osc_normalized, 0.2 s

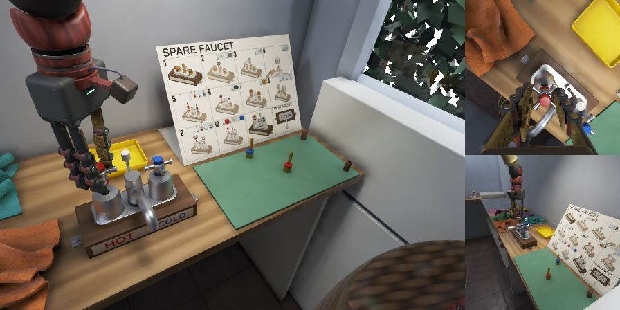R 436 386 1021, 0 0 -100, 91 -41 0, 34. Camera 57 256 1350, 76 -20 -62, -19 -98 9

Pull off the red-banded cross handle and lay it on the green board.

[0.013, -0.017, 0.111, -0.002, 0.002, 0.049, 0.65]
